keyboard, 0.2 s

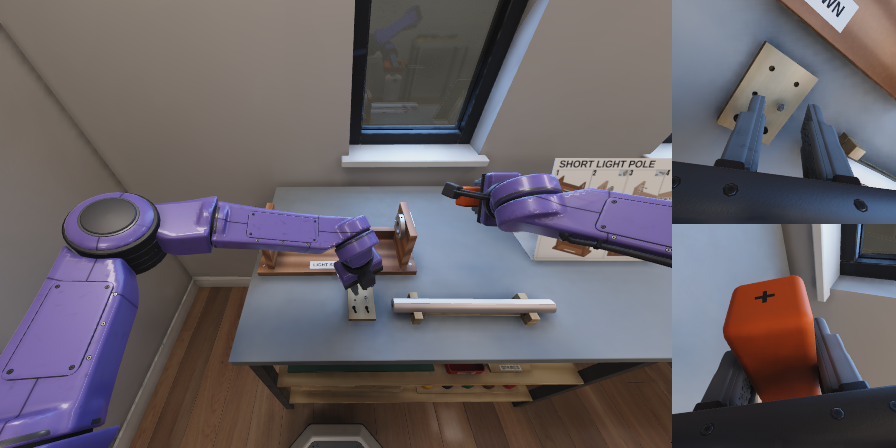R 324 339 427, 26 55 79, 1 -82 57, 46. L 64 533 321, 16 98 13, 89 -20 41, 33. Base. Head 0 45. Camera 605, 0 71 71, 100 0 0

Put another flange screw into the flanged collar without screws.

R> x10 L> a1
